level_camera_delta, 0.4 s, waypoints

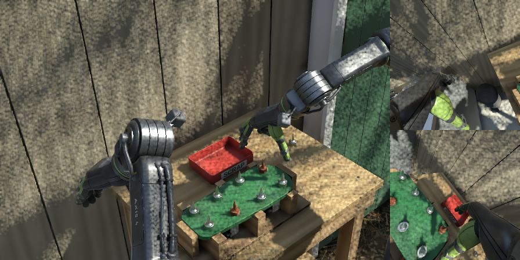R 121 786 986, 1 100 0, -84 1 54, 96, tips 15 -12 123, 24 105 124, 6 106 125, -9 40 66, -22 39 60. L -182 660 688, 0 100 0, 85 0 -53, 96, tips 15 12 123, 21 -106 124, 4 -106 125, -13 -107 122, -28 -104 102. Base. Camera 918, -4 59 81, 100 6 0

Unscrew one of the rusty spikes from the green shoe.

R501500497500555500469t500521501i500479501m500479500r500500500l500500500 L500499500500500500500 B499499500
